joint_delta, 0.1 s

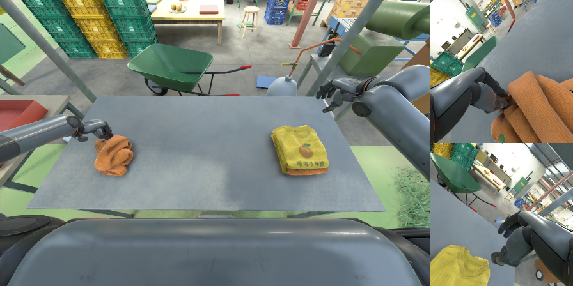R joints -11 72 11 124 52 -58 31, 539 -417 268, 18 -1 -98, 98 -1 18, 45, tips 16 16 124, 26 77 124, 6 78 124, -15 78 121. L joints 24 87 -53 85 109 -24 -26, 531 536 51, 0 0 -100, -97 26 0, 0, tips 17 -39 124, 24 -51 125, 6 -49 126, -13 -48 121. Torso joints 709. Base. Head 0 58. Camera 119 0 650, 53 0 -85, 0 -100 0

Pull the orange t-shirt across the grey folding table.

R499500501500500500500499t500500500i500501500r500500500 L501525503527497498520500t506458476i498526486m500513492r500500500 B500500500 E499500
